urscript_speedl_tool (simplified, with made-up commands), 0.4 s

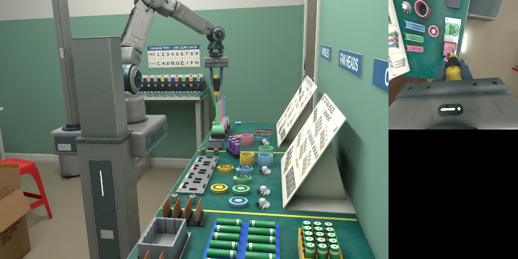R 98 224 1788, -1 100 -2, -100 -1 -1, 31. Base. Camera 1285, -1 24 97, 100 4 0

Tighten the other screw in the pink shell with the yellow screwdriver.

speedl(in_tool([-0.004, -0.008, 0.001, 0.03, 0.01, -2.19]), a=5)
rq_move(254)
set_base([0.000, 0.000, 0.000])
